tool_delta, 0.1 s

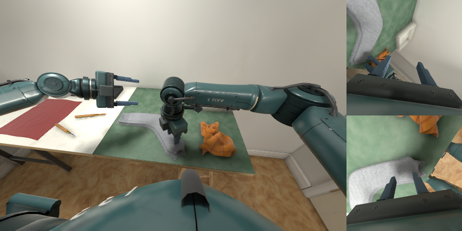R 0 379 272, 0 100 1, 47 1 -88, 44. L -143 238 370, 82 37 43, 12 -85 51, 70. Base. Camera 1175, 0 70 72, 100 0 0

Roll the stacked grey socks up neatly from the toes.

R499499517 L500500500 B500500500
